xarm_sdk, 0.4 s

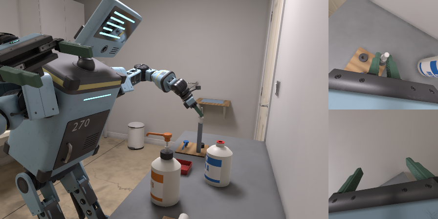R 438 -448 1315, 99 0 -12, -5 -92 -39, 110. L 462 545 1027, 61 24 -76, 37 -93 0, 17. Base. Camera 753 -753 1329, -37 91 -21, 92 38 4
right.set_servo_cartesian([438.1, -448.5, 1314.8, -107.6, -65.8, -74.1])
right.set_gripper_position(850)
left.set_servo_cartesian([461.8, 544.9, 1027.3, 179.8, -40.9, 21.8])
left.set_gripper_position(130)
base.move(0.0, 0.0, 0.0)

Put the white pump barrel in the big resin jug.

left.set_servo_cartesian([462.8, 545.4, 1110.6, 179.7, -40.9, 21.9])
left.set_gripper_position(81)
base.move(0.0, 0.1, 0.0)
